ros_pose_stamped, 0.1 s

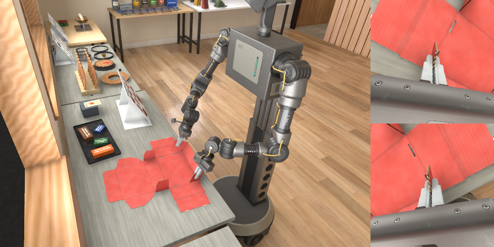R 455 -131 61, 40 -4 -92, -37 -92 -12, 2. L 480 153 62, 40 -4 -92, 19 -97 12, 2. Base. Camera 1019 1047 1125, -38 -73 -57, -90 45 3
right_pose: {position: {x: 0.4545, y: -0.1310, z: 0.0605}, orientation: {x: -0.959, y: 0.196, z: -0.202, w: 0.022}}
right_gripper: {position: 0.0023}
left_pose: {position: {x: 0.4801, y: 0.1534, z: 0.0616}, orientation: {x: 0.973, y: 0.109, z: 0.199, w: 0.042}}
left_gripper: {position: 0.0023}
base: {forward: 0.0000, left: 0.0000, turn_left: 0.000}

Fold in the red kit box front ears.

right_pose: {position: {x: 0.4575, y: -0.1224, z: 0.0614}, orientation: {x: -0.973, y: 0.113, z: -0.200, w: 0.003}}
right_gripper: {position: 0.0005}
left_pose: {position: {x: 0.4821, y: 0.1450, z: 0.0615}, orientation: {x: 0.980, y: 0.021, z: 0.196, w: 0.024}}
left_gripper: {position: 0.0000}
